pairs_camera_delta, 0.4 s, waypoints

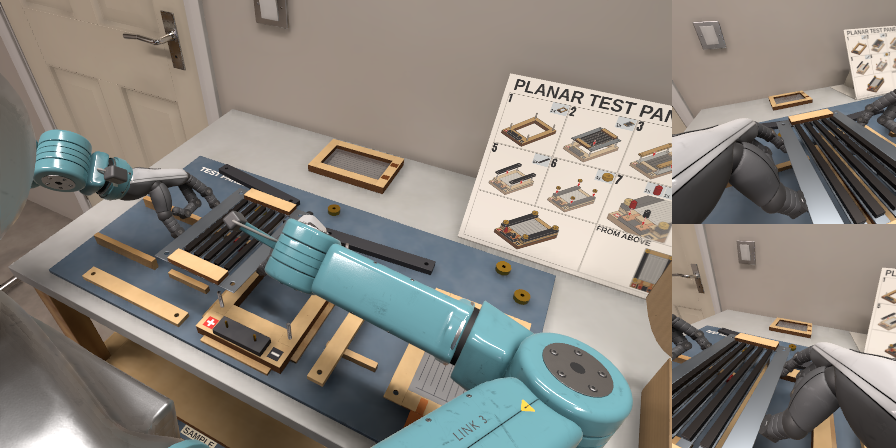R -87 50 738, -50 42 76, 54 -54 65, 35, tips 19 9 124, 23 86 125, 6 34 78. L -230 0 795, 51 78 36, -40 59 -71, 38, tips 19 -7 125, 24 -86 126, 6 -34 78. Base. Camera 614, 0 -74 -67

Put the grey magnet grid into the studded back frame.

R: position x=+64 y=+24 z=-22 rotation rx=-0.1 ry=-0.3 rz=-0.2 grip=+1 thumb thumb_x=+4 thumb_y=+0 thumb_z=+0 index index_x=+2 index_y=+0 index_z=+0 middle middle_x=+0 middle_y=+0 middle_z=+0 | L: position x=+69 y=+25 z=-25 rotation rx=+0.4 ry=+0.1 rz=+0.9 grip=-2 thumb thumb_x=+3 thumb_y=+0 thumb_z=+0 index index_x=+2 index_y=+1 index_z=+0 middle middle_x=+0 middle_y=+0 middle_z=+0 | base forward=+0 left=-1 turn_left=+0.0
